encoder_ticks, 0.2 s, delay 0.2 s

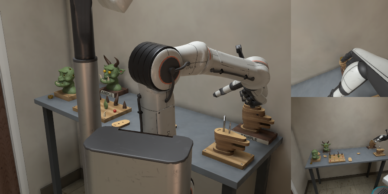R joints 33 -13 121 45 42 -11, 597 -133 1076, 53 60 -59, 67 -73 -15, 99, tips 21 -16 175, 21 148 176, 9 62 105, -14 57 94, -30 55 84. Torso joints 384. Base. Camera -666 -186 1513, 89 30 -35, 32 -95 -1
2427,1899,3429,2564,2524,1928,99,21,-16,175,21,148,176,9,62,105,-14,57,94,-30,55,84,384,0,0,2048

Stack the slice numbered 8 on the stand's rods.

2331,1839,3467,2355,2349,2346,99,21,-16,175,21,147,176,9,61,105,-14,58,93,-30,55,84,384,0,0,2048
